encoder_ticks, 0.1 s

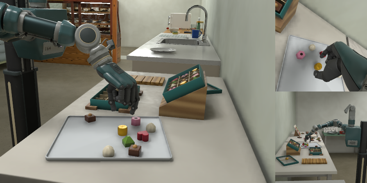R joints 113 57 -122 94 -102 46 -139, 627 -271 74, -1 1 -100, 100 6 -1, 27, tips 15 18 125, 15 76 126, 6 43 75, -10 41 66, -21 40 59. Torso joints 636. Base. Camera 992 -926 352, -42 86 -29, 90 44 3
3330,2697,657,3120,887,2567,470,27,15,18,125,15,76,126,6,43,75,-10,41,66,-21,40,59,636,0,0,2048

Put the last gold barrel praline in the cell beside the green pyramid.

3307,2693,655,3081,877,2552,476,27,15,18,125,15,77,126,6,43,75,-10,41,66,-21,40,59,636,0,0,2048
